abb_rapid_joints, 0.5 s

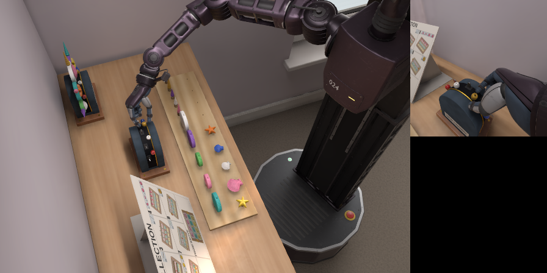R joints 68 71 -92 72 143 -26 -23, 547 -383 162, 14 53 -83, 99 -12 10, 13, tips 13 21 105, 13 56 105, 5 36 61, -8 34 54, -19 34 48. Torso joints 697. Base. Camera 863 303 1215, -34 -42 -84, -77 64 0
MoveAbsJ [68.5,71.5,-92.4,71.7,143.2,-26.3,-23.1], vmax, fine, tool0;
g_MoveTo 13.3;
Set_thumb [13.0,20.6,104.5];
Set_index [12.9,56.4,105.1];
Set_middle [4.9,36.4,61.2];
Set_ring [-8.3,33.6,54.5];
Set_little [-18.5,33.9,47.9];
Set_torso [696.5];
Set_base [0.0,0.0,0.0];

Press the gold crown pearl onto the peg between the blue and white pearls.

MoveAbsJ [69.6,72.1,-92.7,72.2,141.9,-27.0,-21.7], vmax, fine, tool0;
g_MoveTo 10.9;
Set_thumb [12.5,22.3,104.5];
Set_index [12.5,56.5,104.7];
Set_middle [4.8,36.5,62.4];
Set_ring [-8.3,33.6,55.1];
Set_little [-18.0,33.3,49.4];
Set_base [0.2,0.0,0.0];
